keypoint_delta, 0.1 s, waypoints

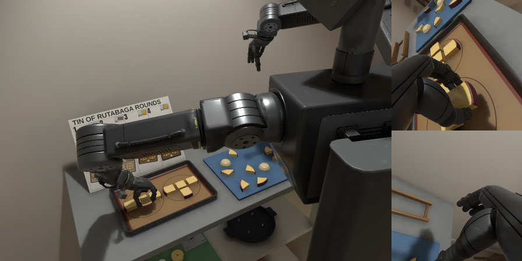R 198 352 1043, 0 100 0, -14 0 99, 81, tips 13 -10 103, 18 89 104, 3 90 105, -11 90 102, -24 88 86. L -218 732 747, -1 100 0, -83 -1 -56, 31, tips 12 -18 104, 20 -61 105, 5 -62 105, -9 -36 47, -18 -35 43. Base. Camera 781, -3 51 86, 100 6 0

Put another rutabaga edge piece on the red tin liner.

R501500500499501501499500501 L500501500512500508489499492t500486497i500506499m500509498r500500500l500500500 B500500500
